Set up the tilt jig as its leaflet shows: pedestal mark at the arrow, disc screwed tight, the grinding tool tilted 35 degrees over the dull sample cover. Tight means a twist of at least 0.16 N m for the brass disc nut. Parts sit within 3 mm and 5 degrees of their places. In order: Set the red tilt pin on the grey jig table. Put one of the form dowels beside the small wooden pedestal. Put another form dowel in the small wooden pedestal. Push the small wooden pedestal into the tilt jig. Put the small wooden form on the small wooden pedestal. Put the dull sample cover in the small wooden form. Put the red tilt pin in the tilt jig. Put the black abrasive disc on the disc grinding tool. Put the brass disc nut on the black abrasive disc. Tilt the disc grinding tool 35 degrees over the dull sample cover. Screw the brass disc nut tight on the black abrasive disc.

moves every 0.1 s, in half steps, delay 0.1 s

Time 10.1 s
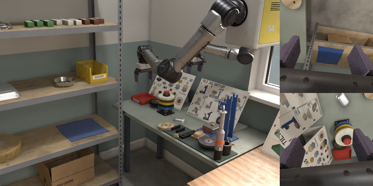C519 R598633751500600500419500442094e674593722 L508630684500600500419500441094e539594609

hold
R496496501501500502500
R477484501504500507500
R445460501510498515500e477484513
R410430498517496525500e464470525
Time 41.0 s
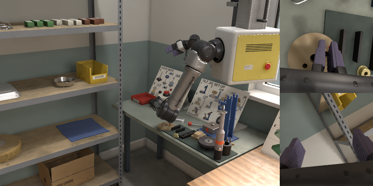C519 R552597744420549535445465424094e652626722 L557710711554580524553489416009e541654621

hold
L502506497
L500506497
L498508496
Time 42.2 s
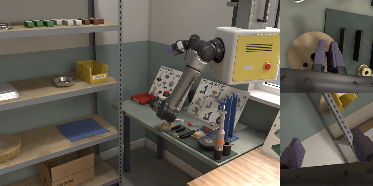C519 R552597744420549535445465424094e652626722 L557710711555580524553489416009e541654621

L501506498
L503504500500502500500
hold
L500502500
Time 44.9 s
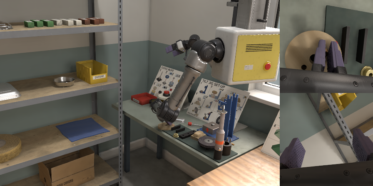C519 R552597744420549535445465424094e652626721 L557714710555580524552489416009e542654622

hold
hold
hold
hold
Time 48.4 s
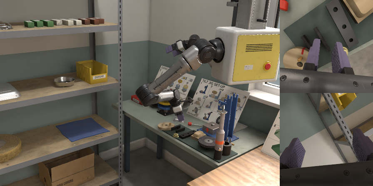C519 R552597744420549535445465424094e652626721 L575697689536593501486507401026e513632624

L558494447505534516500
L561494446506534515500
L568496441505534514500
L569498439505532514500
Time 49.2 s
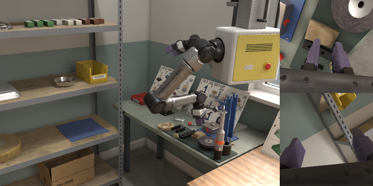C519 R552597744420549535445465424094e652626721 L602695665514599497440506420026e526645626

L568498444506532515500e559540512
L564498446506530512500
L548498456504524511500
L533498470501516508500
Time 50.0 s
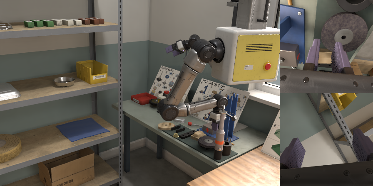C519 R552597744420549535445465424094e652626721 L619695651501600500420501440026e540654627

L504500498
L522500484500498500500
L544500468500496500500
L568500454500494500500e562526485
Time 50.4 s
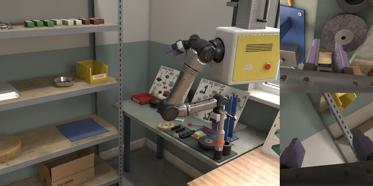C519 R552597744420549535445465424094e652626721 L622695649500600500421500439026e545656626

L579500452500494500500
L583510470499494502500
L582520495499492502500
L574530521500492500500e575518514
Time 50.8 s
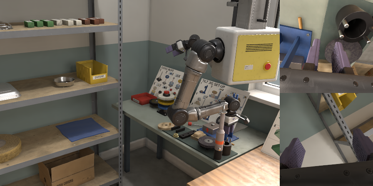C519 R552597744420549535445465424094e652626721 L638696641500600500424499436026e561661623

L565536537501494498500e563512526
L550542540501496498500e549508528
L537546534500496500500e538504519
L519548522e519502512
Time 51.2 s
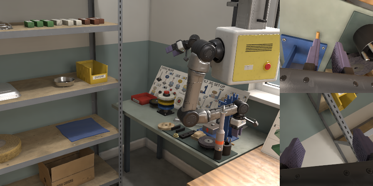C519 R552597744420549535445465424094e652626722 L651704648500600500426500432026e573663628

L503542512
L494526505
L496508502
hold
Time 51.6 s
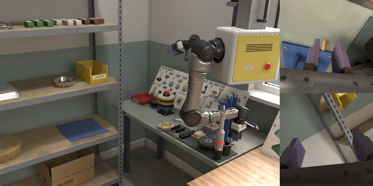C519 R552597744420549535445465424094e652626722 L652711651500600500427500432026e573663629

hold
hold
L497520500
L498540503
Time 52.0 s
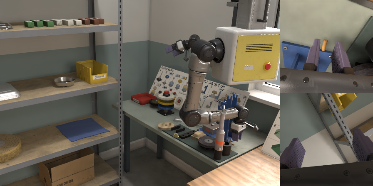C519 R552597744420549535445465424094e652626722 L652711651500600500427500432026e573663629

L498544503
L500536500
L500532500
L500530500e501498506
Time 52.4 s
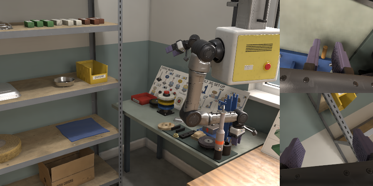C519 R552597744420549535445465424094e652626722 L651720651500600500427500432026e574664628

L500518500
hold
hold
L500504500500500500474
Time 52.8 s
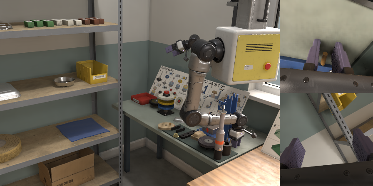C519 R552597744420549535445465424094e652626721 L651723651500600500427500432026e574663629

hold
hold
hold
L498504499
hold
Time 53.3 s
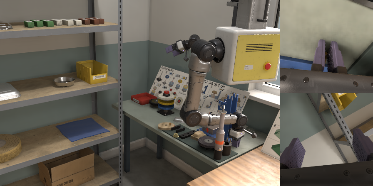C519 R552597744420549535445465424094e652626721 L652723651500600500427500432009e574663629

hold
hold
L501480496
L503454492
L507430490
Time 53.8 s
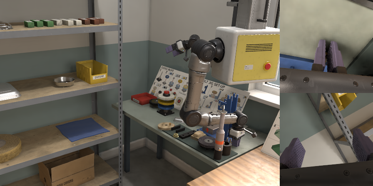C519 R552597744420549535445465424094e652626721 L652718651500600500427500432008e574663629

L504420491e497500500
L485416481500502500500e480498497
L457420467500504500500e460496487
L430434457499506502500e435490476
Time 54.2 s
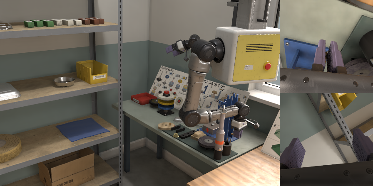C519 R552597744420549535445465424094e652626721 L649702647501600500426501433008e569663627

L413450459e419484474
L404466487500500503500e408476482
L398480518502492501500e405470493
L400490542500486500500e407466500
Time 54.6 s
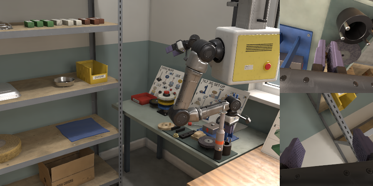C519 R552597744420549535445465424094e652626721 L630694643500600500426500433008e551658623

L403496554498482499500e413464502
L408498561497474498500e420462502
L413496562498468496500e426460499
L419496559498464493500e436460494
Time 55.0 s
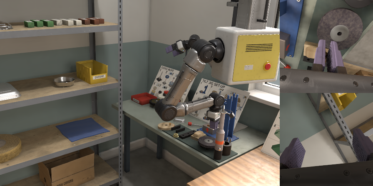C519 R552597744420549535445465424094e652626721 L610693655502600499439500420008e534650623

L428498555498464493500e445464493
L434498553496464492500e454466495
L438498551497464490500e458468493
L441498551498464489500e460466490
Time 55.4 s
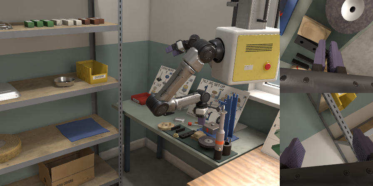C519 R552597744420549535445465424094e652626721 L596692666509600498462501407008e524643622

L441500548498464486500
L444502548501466483500
L446504544500468480500
L450502542501468478500
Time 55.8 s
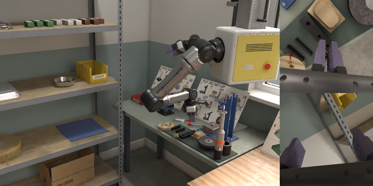C519 R552597744420549535445465424094e652626721 L584692676521598501487503401008e516636619

L450502542503468477500
L453504542503470477500
L454504540504472475500
L458504538505474474500
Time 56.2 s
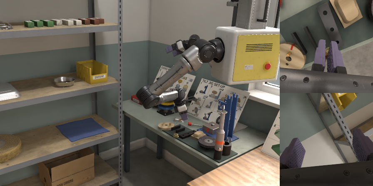C519 R552597744420549535445465424094e652626721 L574693685537593509510505401008e512630615

L458504536505474474500
L458506536505474474500
L459506537506474472500
L462504536508476473500
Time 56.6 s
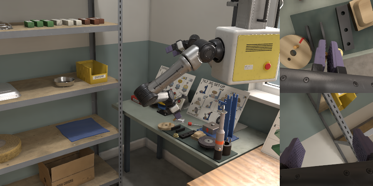C519 R552597744420549535445465424094e652626721 L565694692552583520529505405008e510627613

L463504535509476472500
L465506533509476472500
L466508532509478472500
L469508531509480472500
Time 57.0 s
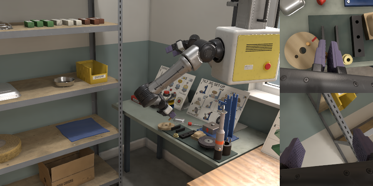C519 R552597744420549535445465424094e652626721 L557695699563570535546504411008e511629611

L470508530512480471500
L472508527513480470500
L475508526513482470500
L478508526515484471500
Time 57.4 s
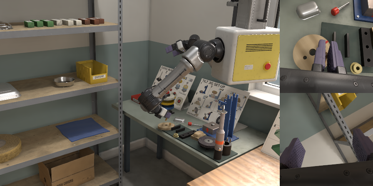C519 R552597744420549535445465424094e652626721 L551697705570551550558500419008e517636610

L479510524516484472500
L481510521516484472500
L484510518517486471500
L484510518517486471500
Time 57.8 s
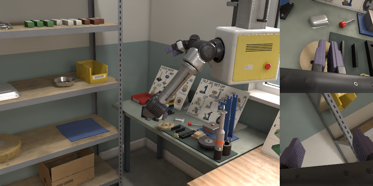C519 R552597744420549535445465424094e652626721 L547699710572529563566496425008e528645611

L483512519516486472500
L483516519515486474500
L484518518515488477500
L490526513511492483500
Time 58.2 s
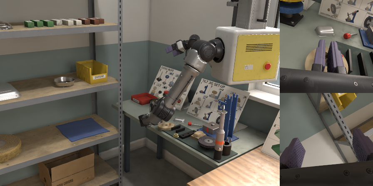C519 R552597744420549535445465424094e652626721 L543702713569507572572491431008e537651618

L495532506507496490500
L498524503502498497500
hold
hold
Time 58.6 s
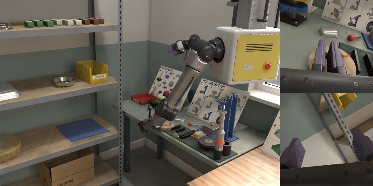C519 R552597744420549535445465424094e652626721 L542706714568502573573490432008e540653624

hold
L502502497498500499500
hold
L502502497
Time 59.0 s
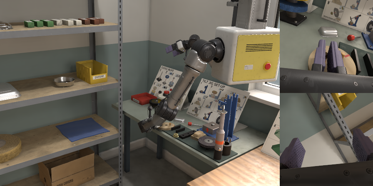C519 R552597744420549535445465424094e652626721 L542707714568502573573490432008e540653624

hold
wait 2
L502500501
L500502503
L500506503500498500500
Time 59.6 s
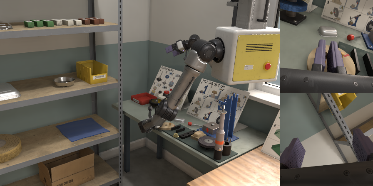C519 R552597744420549535445465424094e652626721 L543707714568502573573490432008e540654624

L502510501
L501512498
L501512498
L500500500500500500500
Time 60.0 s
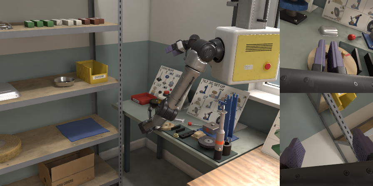C519 R552597744420549535445465424094e652626721 L543709714567502574574489433008e541654626

hold
hold
hold
hold
